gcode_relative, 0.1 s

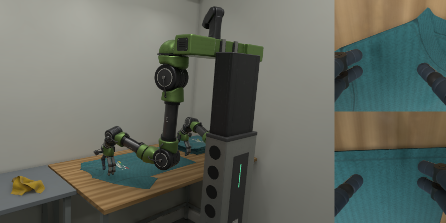R 484 -305 853, -2 0 -100, -100 -8 2, 69, tips 0 -44 146, 12 43 147, -12 42 147. L 483 301 853, 0 0 -100, 100 -9 0, 69, tips 0 44 145, 12 -43 147, -12 -43 146. Base. Camera -837 1094 1449, 72 -67 -16, -67 -74 5

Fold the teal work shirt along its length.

T1 G91 G1 X-0.2 Y0.0 Z-5.8 A0.0 B0.0 C0.0 S69.6
T2 G91 G1 X-0.6 Y-0.3 Z-5.3 A0.1 B0.3 C0.0 S70.3
